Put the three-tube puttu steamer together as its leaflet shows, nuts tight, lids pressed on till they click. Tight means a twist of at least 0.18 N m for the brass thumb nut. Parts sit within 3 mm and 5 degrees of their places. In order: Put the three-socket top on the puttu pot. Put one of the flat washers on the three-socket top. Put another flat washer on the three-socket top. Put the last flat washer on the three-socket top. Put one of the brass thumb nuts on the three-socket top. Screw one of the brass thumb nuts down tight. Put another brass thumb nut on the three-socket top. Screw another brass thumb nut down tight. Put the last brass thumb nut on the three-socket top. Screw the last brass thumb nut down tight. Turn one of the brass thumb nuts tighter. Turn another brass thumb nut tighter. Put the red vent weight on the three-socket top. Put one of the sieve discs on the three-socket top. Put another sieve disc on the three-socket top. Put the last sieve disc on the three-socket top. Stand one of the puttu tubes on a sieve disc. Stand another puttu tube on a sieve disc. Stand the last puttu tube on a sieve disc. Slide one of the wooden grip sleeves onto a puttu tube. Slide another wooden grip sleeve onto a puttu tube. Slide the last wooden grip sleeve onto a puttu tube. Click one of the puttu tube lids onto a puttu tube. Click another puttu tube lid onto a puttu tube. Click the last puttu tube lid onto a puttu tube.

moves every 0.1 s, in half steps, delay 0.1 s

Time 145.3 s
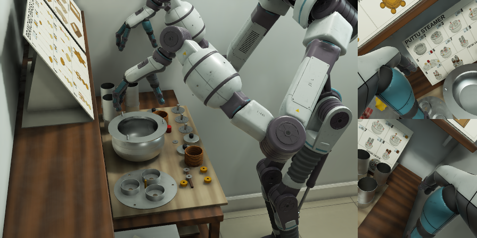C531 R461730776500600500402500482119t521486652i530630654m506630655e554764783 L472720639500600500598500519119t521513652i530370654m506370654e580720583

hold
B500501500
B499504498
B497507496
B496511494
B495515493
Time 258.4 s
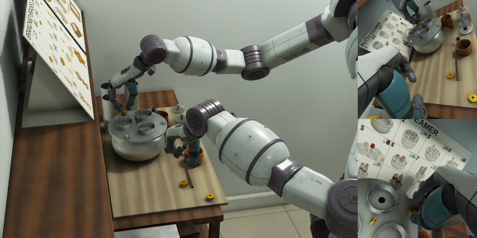C531 R452754690501600502401501485011t521543653i534573654m509574656e578729740 L506743587499600500566500425018t524468633i525415635m509445593e601706486

R498506504495406502500m501501500
R498508505494410499500e470454508
R498510504496458500500e486480502
R500514500496526498500e514516504
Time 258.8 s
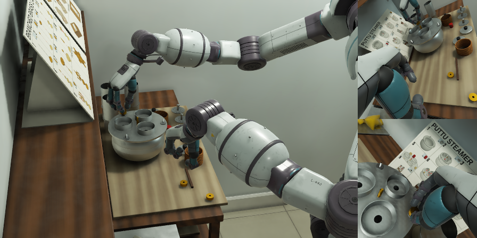C531 R452754691500600501429501430010t521543653i534573654m509573655e574721742 L506743586500600500566500425018t524468633i525415635m509445593e601706487

R503516497499576497500e532544502
R505516498501592498500
R503516497501596498500m500502501
R502516496501600498500
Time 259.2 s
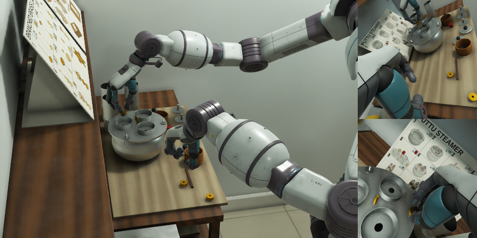C531 R452754690500600500404500471011t521543653i534573654m510574654e578729741 L506744586500600500566500425018t524468633i525415635m509445593e601706486

R500516496501606498500m499500501
R500514496503614499500
R500510496503622497500
R500506496503614497500m500502503
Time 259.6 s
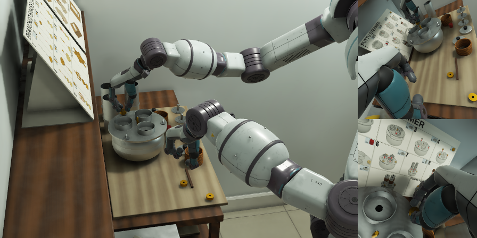C531 R452754690499600499410500544010t521543653i534573654m509573653e575734725 L506744586500600500566500425018t524468633i525415635m509445593e601706487

R500502496503540499500e481492460
R501500498503458499500e515504533
R503498508503406499500
R503498508500386500500
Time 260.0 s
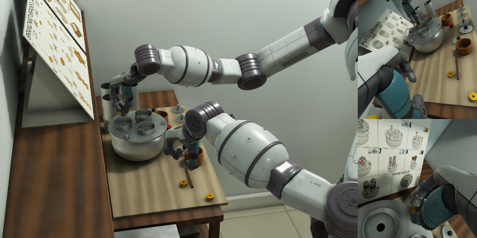C531 R452754689501600500416500554009t521543653i534573654m508572654e575734725 L506744586500600500566500425018t524468633i525415635m509445593e601706486

R501498507497384501500m501504502
R500500504496390500500m501501500
R498500504496398500500
R497504503496402500500m500500499
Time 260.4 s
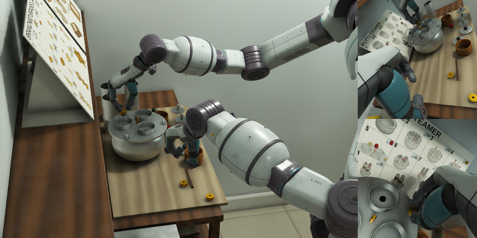C531 R453754690501600502402501480011t521543653i534573654m509574656e578729740 L506743586500600500566500425018t524468633i525415635m509445593e601706486

R496506505494404499500
R498508504494412499500
R498506504496444500500
R498504499m500501501
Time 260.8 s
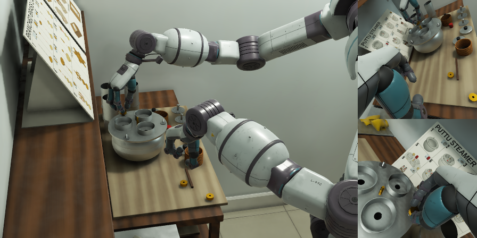C531 R452754691500600501432501426010t521543653i534573654m509572654e573721741 L506743586500600500566500425018t524468633i525415635m509445593e601706486

R498504499498496499500
Rm500503502 L500500500
hold
Rm500504502
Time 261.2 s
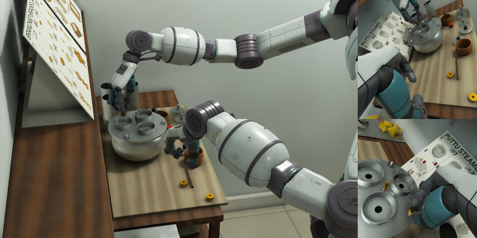C531 R452754691500600500436500423009t521543653i534573654m509571653e572721741 L506743586500600500566500425018t524468633i525415635m509445593e601706486

R501506498500524500500m500504502e514522493
R501510498501560498500m500505502
R503514497501586498500m500505502
R503514499501596498500m501505503
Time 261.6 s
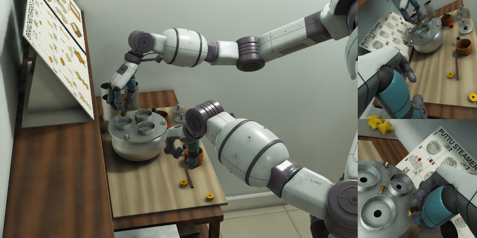C531 R452754690500600500419500442010t521543653i534573654m509573654e577727740 L506743586500600500566500425018t524468633i525415635m509445593e602706487

R502514496500598500500e521550468
R500516496503602499500
R500516496503610499500
R500514496503616499500
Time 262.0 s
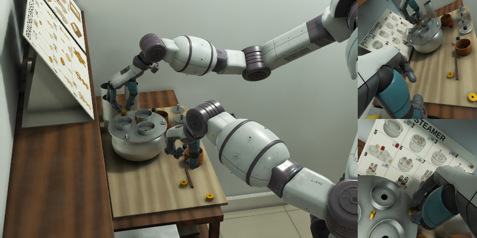C531 R452754690500600499400500507010t521543653i534573654m509573654e578735731 L506744586500600500566500425018t524468633i525415635m509445593e601706487

R498510495503624499500
R498506495503606497500m500504504
R499502497503522497500e488494479
R502500501503432499500
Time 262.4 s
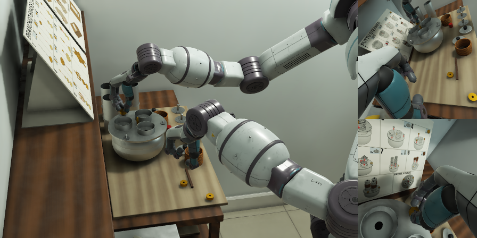C531 R452754689500600499431500572011t521543653i534573654m509574655e573735715 L506744586500600500566500425018t524468633i525415635m509445593e601706487

R504502511500384500500
R504500511497378501500e533488605
R498500508496386500500m500505502
R497500503496394500500m500504501
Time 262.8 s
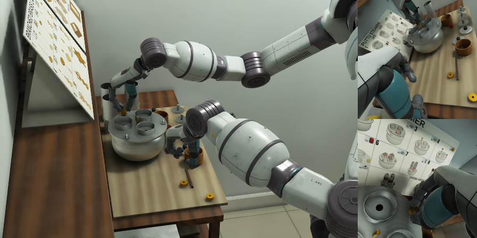C531 R453754690501600502400500505010t521543653i534573654m509574656e578733735 L506743587499600500566500425018t524468633i525415635m509445593e601706486

R496502500496400500500
R497506503496404500500m500502500
R498510505494406499500
R498512504496456500500
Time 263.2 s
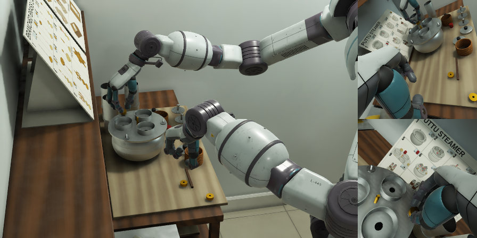C531 R452754690500600502420501440011t521543653i534573654m509574655e574724740 L506743586500600500566500425018t524468633i525415635m509445593e601706486

R500514500496528498500m501502500
R503516497498580499500m501503501
R503516497500596500500
R503514497501600498500
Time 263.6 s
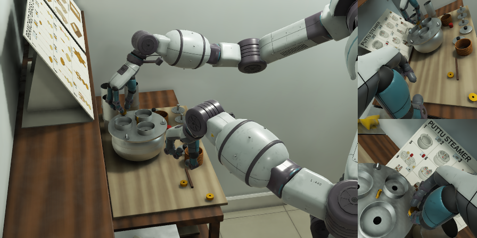C531 R452754690499600500409499458011t521543653i534573654m509574654e578729740 L506744586500600500566500425018t524468633i525415635m509445593e601706486

R502514496501604498500
R500516496501610498500m500501502
R499514493501616498500
R499510493502624496500m500502503
